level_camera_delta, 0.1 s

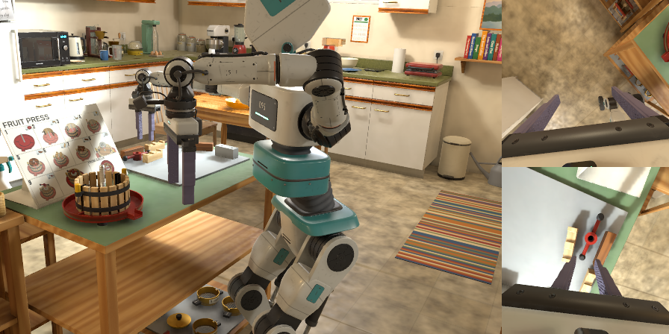R -430 532 2027, 0 100 -1, -93 0 37, 45. L -143 386 1033, 0 100 0, -37 0 93, 128. Base. Camera 630, 1 30 95, 100 -4 0

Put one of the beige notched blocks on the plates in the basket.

R503512546501513500500 L500500500 B500500500
